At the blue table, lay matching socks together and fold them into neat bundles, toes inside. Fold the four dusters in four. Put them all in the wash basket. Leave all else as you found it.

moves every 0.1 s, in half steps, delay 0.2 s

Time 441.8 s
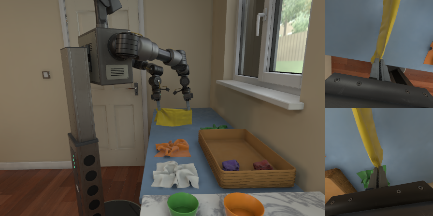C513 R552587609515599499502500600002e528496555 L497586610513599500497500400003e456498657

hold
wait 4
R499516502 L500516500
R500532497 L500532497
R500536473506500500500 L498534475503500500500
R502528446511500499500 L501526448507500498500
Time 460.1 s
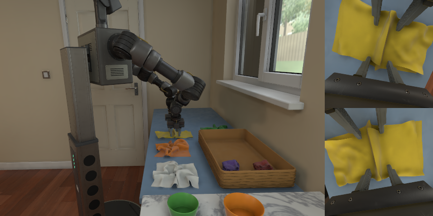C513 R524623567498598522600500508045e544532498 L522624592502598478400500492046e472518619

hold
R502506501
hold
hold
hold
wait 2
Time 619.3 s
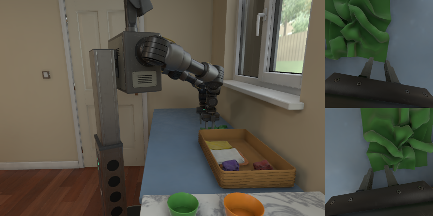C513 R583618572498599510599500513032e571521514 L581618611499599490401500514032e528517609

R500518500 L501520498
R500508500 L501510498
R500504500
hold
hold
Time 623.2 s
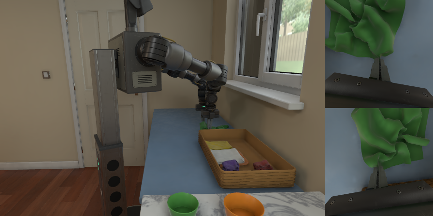C513 R582606570500600510600500505002e577514507 L580606615501600490400501499002e525508622

R475422487499496502500e523446486 L463422515499494502500
R470424489499494502500e520432491 L457424513497496501500
R466426486e518418494 L455424512499494502500e460444555
R466426486500496500500e513414494 L455428512499494502500
R462430486499494502500e507422500 L452430510499494502500
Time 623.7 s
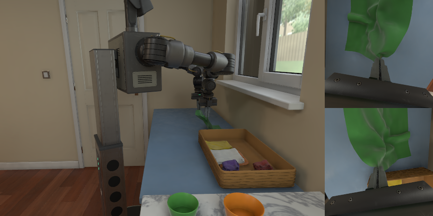C513 R575586567499600510600500507002e583499503 L570586619501599490400501493002e515493640

R456434487499494502500e503430499 L446436507
R448442489498494503500e498436503 L438444507501496503500e452446544
R442448491e494446506 L430450504500494504500e454448537
R437454492500496504500e491444511 L425454501499494506500e451448534
R432462492500494504500e488452512 L419462498497494505500e446456535
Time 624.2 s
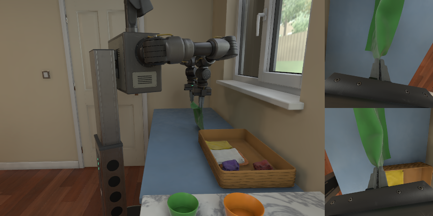C513 R563569564498600509599501512002e584481503 L556569621501600490401500488002e503480651

R432462492500494504500e486464515 L419464498498496503500
R430462492500496504500e490476513 L419464498499496506500
R428466491500496504500e488480516 L417468499499496506500
R426472490500494504500e485482521 L416474496499494506500e443466524
R425482489497496505500e483488525 L415482493e448470520
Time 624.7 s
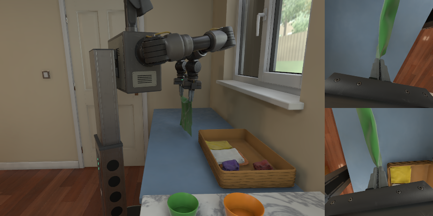C513 R543559562494599509599504516002e581472507 L533559620498599489401496484002e488471660

R421488487497496505500 L413488489499496506500e452486518
R421494487499496506500 L413496489499496506500e450498521
R421498487 L414500488499498506500
R430502488500498504500 L425502489499498506500
R441502490500498504500 L436502489499498506500
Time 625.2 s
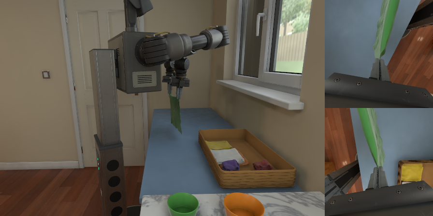C513 R523556558490599508598508519002e575470515 L510557618495599488402493481002e474468666

R456500492 L453502493
R471500494 L470500496
R486500496499498502500 L485500498
hold
hold
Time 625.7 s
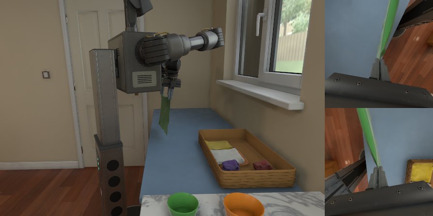C513 R514557557488599508597510520002e571471520 L501557617493599488402491480002e468469668

hold
hold
hold
hold
hold
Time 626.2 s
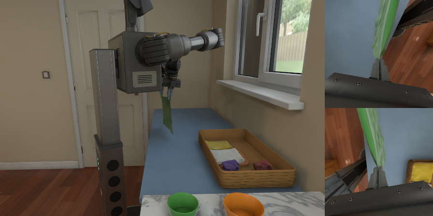C513 R514557557488599507597510520002e572471520 L501557617493599488402490480002e468469668

hold
hold
hold
hold
hold
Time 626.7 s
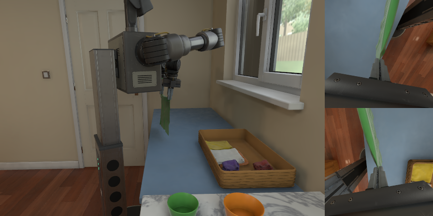C513 R514557557488599507597510520002e572471520 L501557617493599488402490480002e468469668

hold
hold
hold
hold
hold
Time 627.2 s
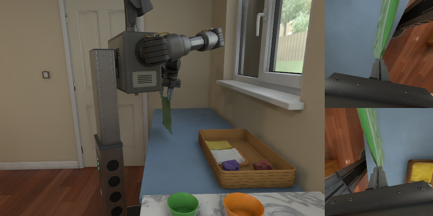C513 R514557557488599507597510520002e572471520 L501557617493599488402490480002e468469668

hold
hold
hold
hold
hold
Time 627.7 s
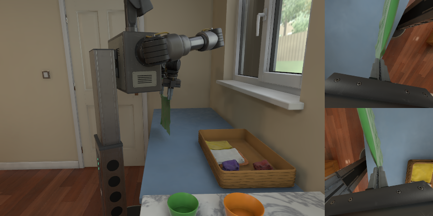C513 R514557557488599507597510520002e572471520 L501557617493599488402490480002e468469668

hold
hold
hold
hold
hold
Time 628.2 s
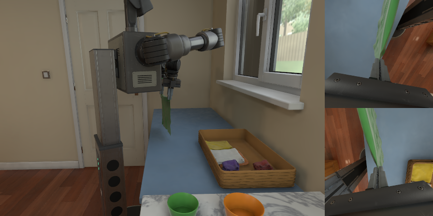C513 R514557557488599507597510520002e572471520 L501557617493599488402490480002e468469668

hold
hold
hold
hold
hold
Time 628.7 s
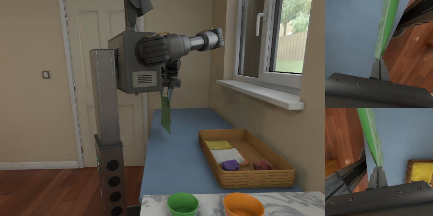C513 R514557557488599507597510520002e572471520 L501557617493599488402490480002e468469668

hold
hold
hold
R512512500501500503500 L513510501500498504500
R524526503500500504500 L527522502500498507500
R545534506499502509500 L548530506498498511500
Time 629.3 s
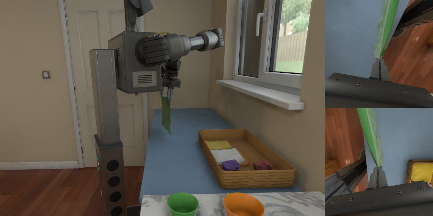C513 R514557557488599507597511521002e572472519 L501557617492599488402490480002e469469668

R560536509497502512500 L562534510497500512500e562512479
R572540513497500512500 L573540514498500511500
R575544515499500509500 L575544515500500507500
R575548515 L572548516
R575552515e512524479 L574552517
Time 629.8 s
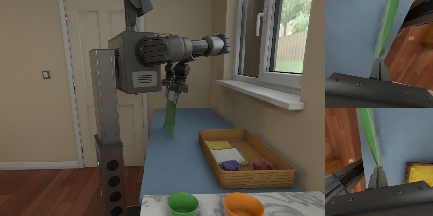C513 R528566559479598505596519520002e580482510 L516566619483598486404480480002e485474662

R572556516 L572556516
R571556515501500498500 L572558516
R569560514500500496500 L571562515502500497500
R569562514 L566562514501500494500
R564566513501500494500 L564566513502500492500
